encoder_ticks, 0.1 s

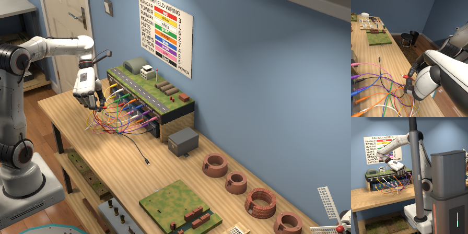R joints -28 11 101 -67 125 129, 477 109 161, 22 -25 -94, -73 -68 1, 0, tips 24 53 155, 26 77 157, 9 64 90, -15 61 80, -31 59 73. Torso joints 408. Base. Camera -134 -1266 1181, 48 65 -59, 80 -60 0
1732,2173,3192,1282,3476,3521,0,24,53,155,26,77,157,9,64,90,-15,61,80,-31,59,73,408,0,0,2048

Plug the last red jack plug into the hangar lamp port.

1665,2185,3170,1265,3491,3494,1,25,62,151,28,69,152,9,64,90,-15,61,80,-30,58,73,408,0,0,2048
